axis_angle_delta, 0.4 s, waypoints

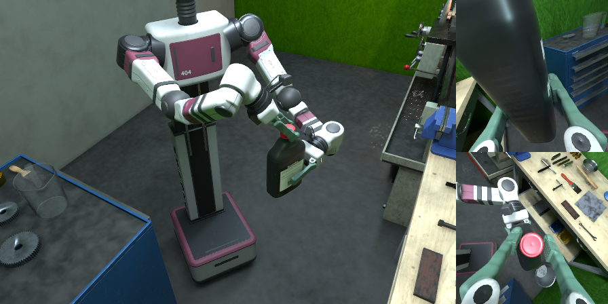R 569 94 1244, 16 62 -77, 97 -26 -1, 37. L 566 97 1081, 27 -95 -18, -96 -27 0, 55. Camera 1186 -319 1789, -72 27 -64, 40 92 -5

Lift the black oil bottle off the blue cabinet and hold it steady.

right position: -0.1 0.0 0.1; rotation: -0.02 -1.00 -0.01 0.7; gripper: 6.4
left position: -0.1 0.0 0.1; rotation: 0.62 -0.75 -0.22 0.2; gripper: 4.6
